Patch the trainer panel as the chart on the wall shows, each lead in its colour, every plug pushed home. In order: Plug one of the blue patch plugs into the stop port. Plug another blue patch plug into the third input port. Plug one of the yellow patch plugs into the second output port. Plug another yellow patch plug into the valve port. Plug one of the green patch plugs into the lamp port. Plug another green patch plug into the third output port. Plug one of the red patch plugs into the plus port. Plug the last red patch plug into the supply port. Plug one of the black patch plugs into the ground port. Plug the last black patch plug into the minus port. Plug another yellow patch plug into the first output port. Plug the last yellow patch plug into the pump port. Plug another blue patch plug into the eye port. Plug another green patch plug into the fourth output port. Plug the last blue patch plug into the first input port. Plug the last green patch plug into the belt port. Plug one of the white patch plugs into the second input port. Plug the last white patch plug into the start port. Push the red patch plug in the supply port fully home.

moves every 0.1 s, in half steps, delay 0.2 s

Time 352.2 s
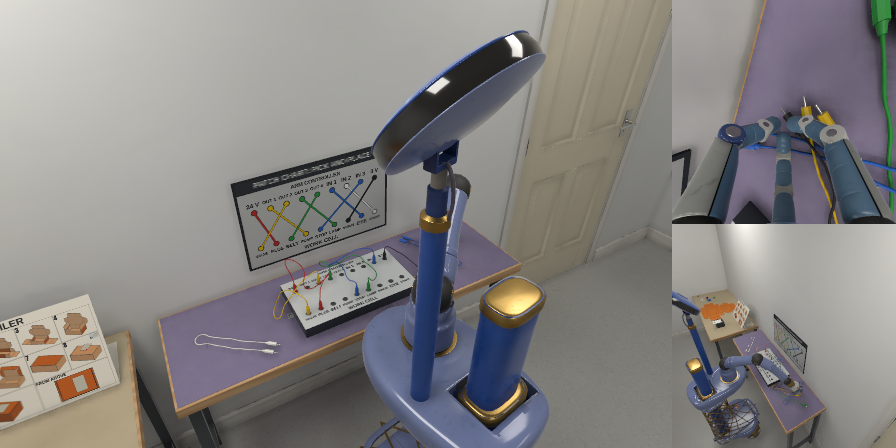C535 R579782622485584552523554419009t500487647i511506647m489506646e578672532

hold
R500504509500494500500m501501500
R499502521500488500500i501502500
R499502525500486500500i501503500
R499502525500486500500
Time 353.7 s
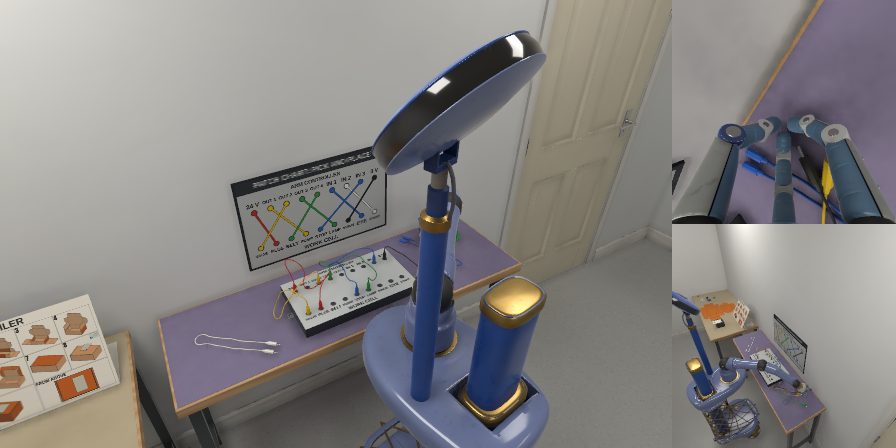C535 R578785636472584546543554428009t500487647i511506646m489506647e576691539

hold
hold
R500492500t500495500i504503500m495503500
R502484499503500501500t500492500i507504500m493505500
R512482483510498506500
R523482466516496510500m496503500
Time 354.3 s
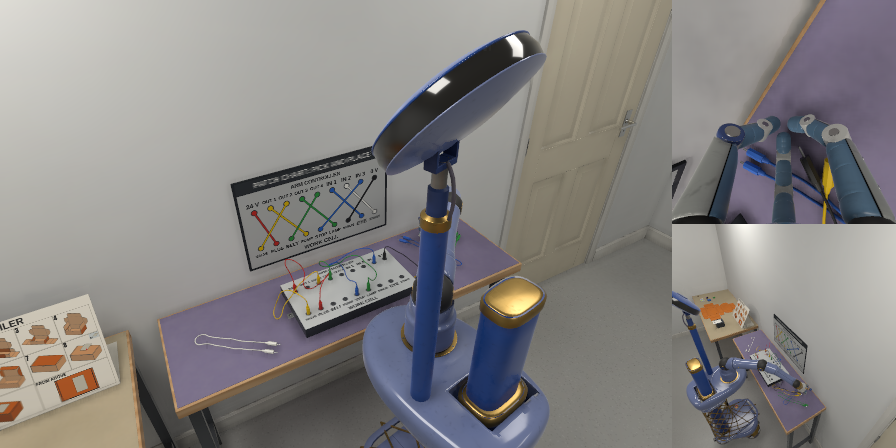C535 R578784636472584547543554428014t500485647i513508646m487507647e576691539

R529482456520496513500t500498500
R528482457520496513500e589478446
R528482457521496514500
R526484458518496513500
R516490474512496510500
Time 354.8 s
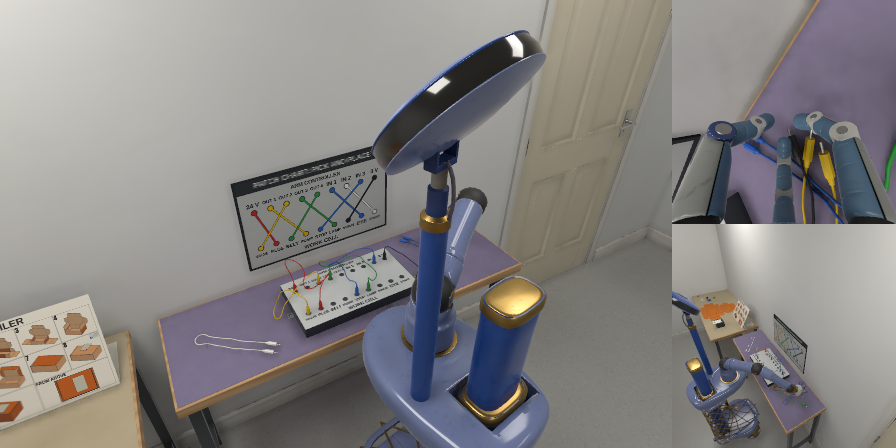C535 R584779628464573558539568438026t500479647i518510646m482511647e591683530

R504496491504498504500
hold
hold
hold
hold
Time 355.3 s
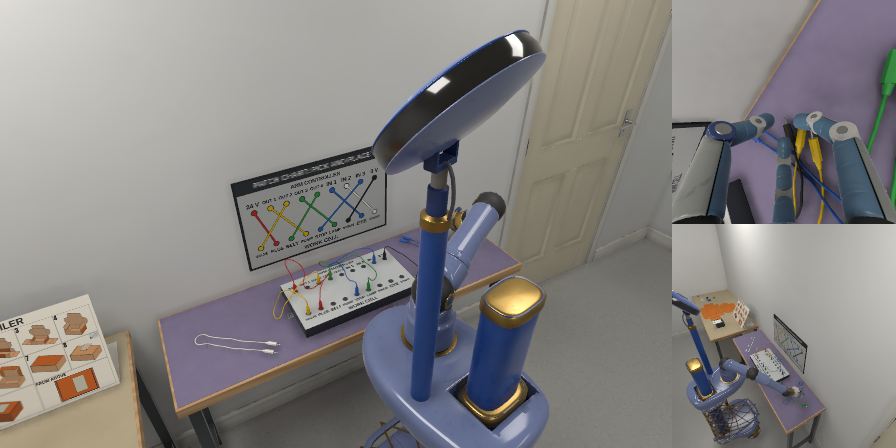C535 R587777623460567562536574444026t500479647i518511646m482511647e603683522

R491502500494508496500t500504500i498499500m502499500
R484504499486516494500t500509500i493496500m507496500
R480506501483520493500t500503499i499499499m502499499
R480506501483520493500t500505497i494496497m507496497
R480504501485522492500t500504500i497498500m503498500
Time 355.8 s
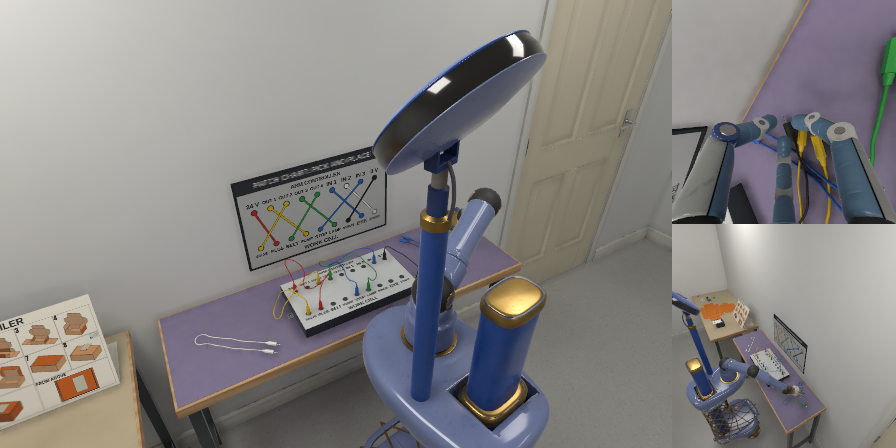C535 R585778623466572561534570437018t500484647i515509647m485509647e599680524

R479504499484522490500t500503501i498499501
R479504499482520491500t500502502i499500502m501499502
R480506501483518493500t500502500i497498500m503498500
R489514501490514494500t500503498i496498498m504498498
R496520500t500502500i498499500m502499500
